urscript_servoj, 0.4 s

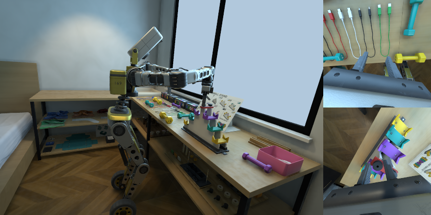R joints 99 59 -88 93 -85 99 -114, 464 -325 250, 0 0 -100, 53 85 0, 35. L joints 114 58 -114 108 -79 84 39, 420 270 211, 0 0 -100, -14 -99 0, 52. Torso joints 410. Base. Camera -77 -1226 471, 27 93 -25, 96 -26 8
servoj([1.7239, 1.0346, -1.5335, 1.6199, -1.4835, 1.7344, -1.9912]) # right
rq_move(174) # right
servoj([1.9980, 1.0178, -1.9835, 1.8922, -1.3751, 1.4604, 0.6790]) # left
rq_move(135) # left
set_torso([0.410])
set_base([0.000, 0.000, 0.0000])

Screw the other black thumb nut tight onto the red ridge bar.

servoj([1.7080, 1.0345, -1.5130, 1.6189, -1.4903, 1.7409, -2.3580]) # right
